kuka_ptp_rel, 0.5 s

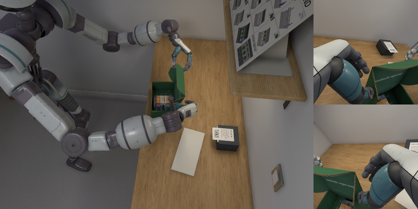R joints 67 22 -45 69 89 -65 20, 810 25 1049, -41 67 -62, 90 42 -15, 37, tips 21 29 153, 30 86 155, 6 87 154. L joints 36 28 3 96 64 -79 32, 735 279 1054, -3 -78 -63, -99 -7 14, 37, tips 21 -29 153, 30 -86 154, 6 -86 155. Torso joints 547. Base. Camera 916 -831 2220, -16 56 -81, 96 28 0

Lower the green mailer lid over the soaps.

R: PTP_REL {A1 -1.84, A2 -0.29, A3 -0.53, A4 4.09, A5 0.35, A6 2.54, A7 -2.97}
R: GRIP(37.4)
L: PTP_REL {A1 -4.48, A2 -1.31, A3 0.13, A4 6.63, A5 -1.38, A6 5.15, A7 -4.87}
L: GRIP(37.1)
